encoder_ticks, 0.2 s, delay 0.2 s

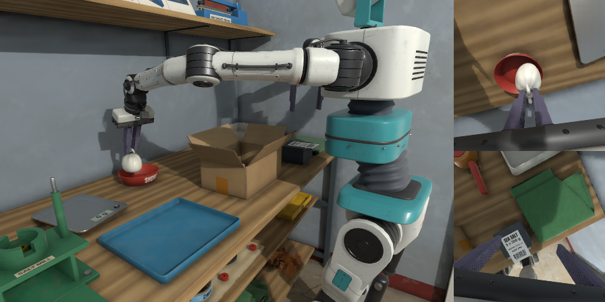R joints 134 59 -123 124 -74 83 87, 380 -264 228, 8 -4 -100, -48 -88 0, 128. L joints 94 39 -110 43 106 -54 -1, 714 419 134, 44 -3 -90, 6 100 0, 16. Torso joints 395. Base. Camera -202 899 400, 65 -71 -28, -74 -67 -3
3572,2715,649,3461,1206,2990,3038,128,3120,2491,793,2541,3256,1432,2033,16,395,0,0,2048

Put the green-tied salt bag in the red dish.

3573,2716,649,3462,1206,2990,3037,128,3053,2435,821,2495,3249,1472,2007,0,395,0,0,2048
